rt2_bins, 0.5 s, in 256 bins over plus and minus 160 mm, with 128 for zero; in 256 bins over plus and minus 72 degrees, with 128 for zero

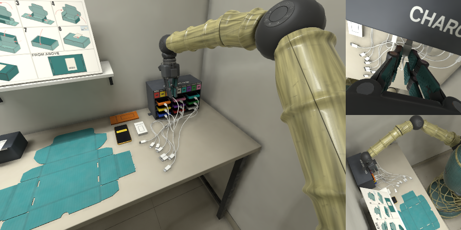R 862 33 178, -14 -7 -99, 45 -90 0, 15. Base. Camera 139 3 532, 83 3 -56, 3 -100 0

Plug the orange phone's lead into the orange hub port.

0 131 131 128 127 129 128 255 128 128 128
